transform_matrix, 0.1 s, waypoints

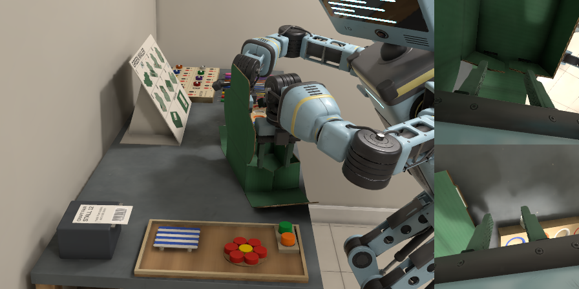R 537 -249 40, 4 -29 -96, 15 -95 29, 46. L 479 176 85, 4 -14 -99, -99 -16 -2, 60. Base. Camera 673 1438 665, -4 -92 -39, -100 3 2
right matrix: 0.988 0.145 0.045 0.537 0.152 -0.946 -0.285 -0.249 0.001 0.289 -0.957 0.040; gripper: 0.046
left matrix: 0.152 -0.988 0.039 0.479 -0.979 -0.156 -0.135 0.176 0.139 -0.017 -0.990 0.085; gripper: 0.060
base: 0.000 0.000 0.000

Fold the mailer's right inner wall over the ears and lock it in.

right matrix: 0.988 0.145 0.044 0.536 0.152 -0.946 -0.285 -0.241 0.001 0.289 -0.957 0.041
left matrix: 0.154 -0.988 0.010 0.477 -0.979 -0.154 -0.130 0.176 0.130 0.010 -0.991 0.077; gripper: 0.061
